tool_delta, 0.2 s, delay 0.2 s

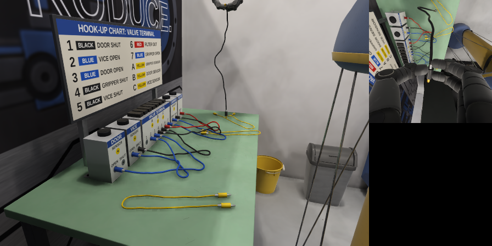R 202 -152 1208, -12 93 -35, 95 1 -31, 6, tips 0 -16 158, 15 11 160, -15 13 160. Base. Camera 1287, 0 33 94, 100 0 0

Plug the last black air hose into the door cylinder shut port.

R501499500500500500494t500515491i500487493m500486493 B500500500
